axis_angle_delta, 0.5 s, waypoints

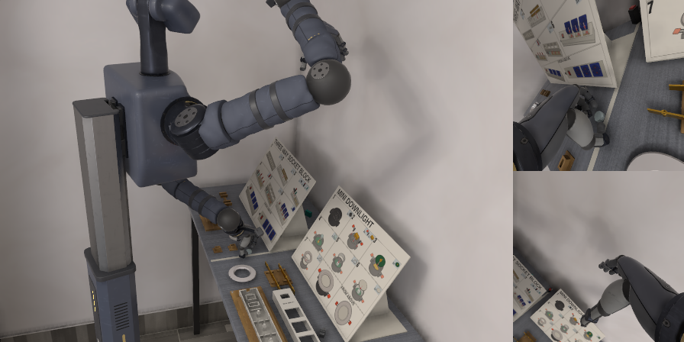R 475 -145 695, 15 1 -99, 99 6 15, 96, tips 15 -12 123, 21 106 124, 4 106 125, -13 107 122, -28 104 102. L 364 13 0, 6 4 -100, -85 -52 -7, 19, tips 17 -23 107, 17 -71 108, 6 -43 74, -10 -40 66, -21 -39 60. Base. Camera -387 -1243 1006, 47 77 -43, 86 -51 4

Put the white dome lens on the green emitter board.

right position: 0.0 0.0 0.0; thumb: 0.0 0.0 0.0
left position: 0.0 0.0 0.0; gripper: 0.9; thumb: 0.0 -0.5 0.0; index: 0.0 0.9 0.0; middle: 0.0 0.0 -0.1; little: 0.1 0.0 -0.1
base: 0.0 0.0 0.0
